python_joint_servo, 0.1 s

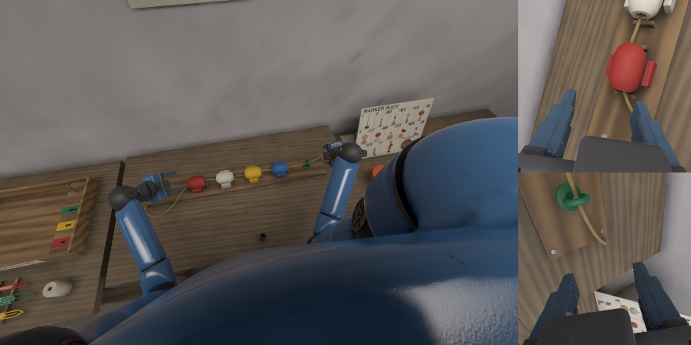R joints 41 -2 116 8 -80 -120, 439 -490 156, 50 -25 -83, 84 -10 54, 60. L joints 10 3 107 33 -82 -107, 549 173 158, 49 -46 -74, -82 4 -57, 60. Torso joints 747. Base. Camera 92 -24 855, 46 -18 -87, -36 -93 0
right.servo_j([0.724, -0.037, 2.021, 0.147, -1.404, -2.103])
right.gripper.move(0.060)
left.servo_j([0.167, 0.045, 1.872, 0.574, -1.440, -1.871])
left.gripper.move(0.060)
torso.move(0.747)
base.move(0.000, 0.000, 0.000)

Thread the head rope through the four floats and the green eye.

finish()
